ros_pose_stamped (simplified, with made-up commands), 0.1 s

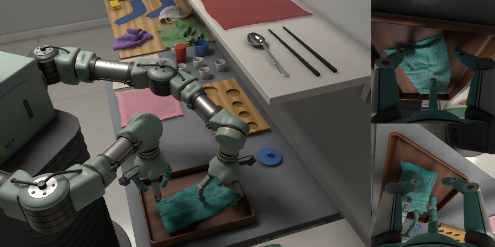R 468 80 99, 0 0 -100, -64 77 0, 44, tips 0 -30 147, 26 15 146, -26 15 147. L 624 181 33, -12 -13 -98, 96 -26 -8, 87, tips 0 52 147, 44 -26 147, -45 -26 146. Base. Camera 864 -454 899, -35 67 -65, 91 42 -6
right_pose: {position: {x: 0.4676, y: 0.0798, z: 0.0992}, orientation: {x: 0.343, y: -0.940, z: 0.001, w: 0.002}}
right_gripper: {position: 0.0438}
right_thumb: {thumb_x: 0.0000, thumb_y: -0.0298, thumb_z: 0.1471}
right_index: {index_x: 0.0261, index_y: 0.0146, index_z: 0.1461}
right_middle: {middle_x: -0.0261, middle_y: 0.0147, middle_z: 0.1465}
left_pose: {position: {x: 0.6236, y: 0.1813, z: 0.0327}, orientation: {x: 0.787, y: 0.610, z: -0.087, w: 0.016}}
left_gripper: {position: 0.0874}
left_thumb: {thumb_x: 0.0000, thumb_y: 0.0523, thumb_z: 0.1467}
left_index: {index_x: 0.0443, index_y: -0.0256, index_z: 0.1471}
left_middle: {middle_x: -0.0449, middle_y: -0.0257, middle_z: 0.1464}
base: {forward: 0.0000, left: 0.0000, turn_left: 0.000}

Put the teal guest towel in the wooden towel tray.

right_pose: {position: {x: 0.4677, y: 0.0798, z: 0.0992}, orientation: {x: 0.343, y: -0.940, z: 0.001, w: 0.002}}
right_index: {index_x: 0.0258, index_y: 0.0146, index_z: 0.1461}
right_middle: {middle_x: -0.0264, middle_y: 0.0153, middle_z: 0.1473}
left_pose: {position: {x: 0.6234, y: 0.1834, z: 0.0340}, orientation: {x: 0.780, y: 0.618, z: -0.088, w: 0.038}}
left_gripper: {position: 0.0670}
left_thumb: {thumb_x: 0.0000, thumb_y: 0.0403, thumb_z: 0.1467}
left_index: {index_x: 0.0343, index_y: -0.0195, index_z: 0.1461}
left_middle: {middle_x: -0.0338, middle_y: -0.0197, middle_z: 0.1464}
